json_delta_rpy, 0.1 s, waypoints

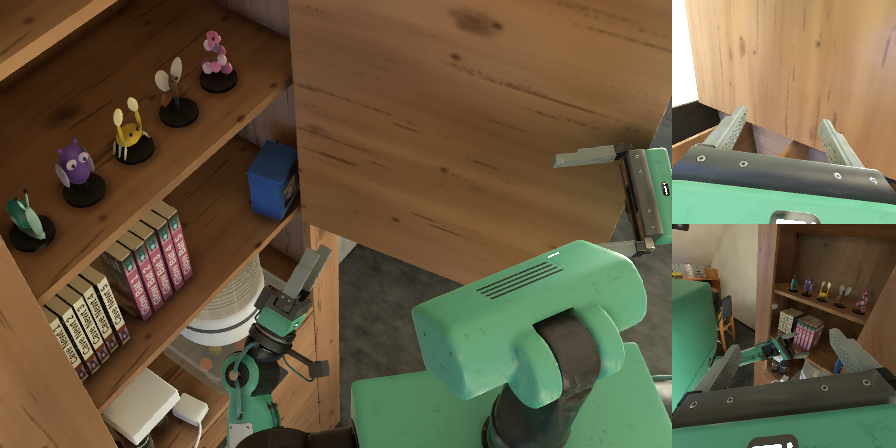R 336 -148 408, 10 99 -10, 95 -7 31, 110. L 458 158 199, 54 -58 61, 59 -25 -76, 90. Camera -245 228 1178, 61 -9 -79, -15 -99 -1

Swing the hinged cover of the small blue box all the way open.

{"right": {"position": {"x": 0.1, "y": 0.4, "z": 0.0}, "rotation": {"roll": 0.0, "pitch": -0.1, "yaw": 0.0}}, "left": {"position": {"x": 11.7, "y": 8.5, "z": -9.4}, "rotation": {"roll": -5.4, "pitch": 6.9, "yaw": 1.7}}}
